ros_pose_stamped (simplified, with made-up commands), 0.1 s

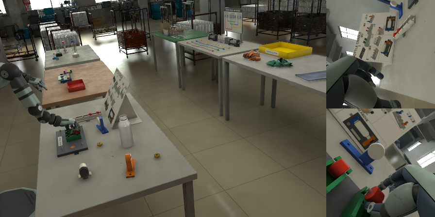R 469 -479 64, 29 -10 -95, 90 -30 31, 13, tips 12 21 104, 12 56 105, 6 38 53, -8 36 47. L 524 156 173, 47 -5 -88, -43 86 -27, 30, tips 13 -10 105, 13 -68 105, 5 -36 62, -8 -34 55. Base. Camera -47 -1965 794, 57 72 -40, 75 -65 -10
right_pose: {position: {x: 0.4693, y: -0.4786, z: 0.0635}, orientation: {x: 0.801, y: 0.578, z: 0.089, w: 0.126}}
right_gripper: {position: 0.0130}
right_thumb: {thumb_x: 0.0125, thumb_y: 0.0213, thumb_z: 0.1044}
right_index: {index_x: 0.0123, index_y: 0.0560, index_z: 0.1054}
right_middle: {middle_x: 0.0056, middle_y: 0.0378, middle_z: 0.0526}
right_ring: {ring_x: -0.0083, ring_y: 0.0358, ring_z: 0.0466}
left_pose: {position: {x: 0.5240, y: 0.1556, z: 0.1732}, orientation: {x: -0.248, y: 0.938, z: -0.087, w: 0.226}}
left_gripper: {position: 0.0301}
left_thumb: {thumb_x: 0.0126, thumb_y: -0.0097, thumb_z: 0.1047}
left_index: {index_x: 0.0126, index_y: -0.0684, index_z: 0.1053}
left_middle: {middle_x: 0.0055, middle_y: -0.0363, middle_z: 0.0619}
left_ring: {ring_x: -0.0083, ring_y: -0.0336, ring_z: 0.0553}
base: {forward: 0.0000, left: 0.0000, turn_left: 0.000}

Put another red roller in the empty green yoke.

right_pose: {position: {x: 0.4698, y: -0.4781, z: 0.0577}, orientation: {x: 0.801, y: 0.578, z: 0.089, w: 0.126}}
right_gripper: {position: 0.0000}
right_thumb: {thumb_x: 0.0136, thumb_y: 0.0360, thumb_z: 0.1002}
right_index: {index_x: 0.0144, index_y: 0.0404, index_z: 0.1005}
right_middle: {middle_x: 0.0056, middle_y: 0.0378, middle_z: 0.0525}
right_ring: {ring_x: -0.0083, ring_y: 0.0354, ring_z: 0.0469}
left_pose: {position: {x: 0.5241, y: 0.1557, z: 0.1731}, orientation: {x: -0.248, y: 0.938, z: -0.087, w: 0.226}}
left_gripper: {position: 0.0303}
left_thumb: {thumb_x: 0.0127, thumb_y: -0.0096, thumb_z: 0.1047}
left_index: {index_x: 0.0126, index_y: -0.0685, index_z: 0.1053}
left_middle: {middle_x: 0.0055, middle_y: -0.0368, middle_z: 0.0614}
left_ring: {ring_x: -0.0083, ring_y: -0.0336, ring_z: 0.0554}
base: {forward: 0.0000, left: -0.0001, turn_left: 0.000}
